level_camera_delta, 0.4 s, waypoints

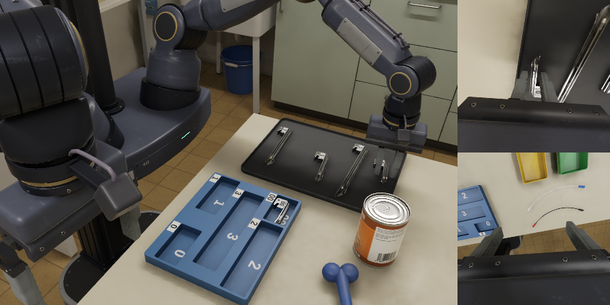R -146 348 280, 0 100 0, -57 0 -82, 110. L 341 581 720, 0 100 0, -93 0 36, 21. Camera 1419, 0 59 80, 100 1 0

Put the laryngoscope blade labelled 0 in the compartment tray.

R500500500500500500500 L500500500500500500486
